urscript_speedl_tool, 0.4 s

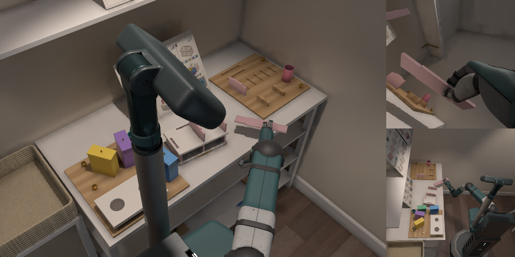R 304 1109 1061, 24 31 92, 10 -95 29, 2, tips 15 37 124, 22 54 125, 4 55 125. Base. Camera 1980, 0 73 69, 100 0 0

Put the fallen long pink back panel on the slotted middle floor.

speedl(in_tool([0.026, 0.060, 0.012, 0.70, 0.05, 0.06]), a=5)
rq_move(255)
set_thumb([0.000, 0.000, 0.000])
set_index([0.000, 0.000, 0.000])
set_middle([0.000, 0.000, 0.000])
set_base([0.000, 0.000, 0.000])
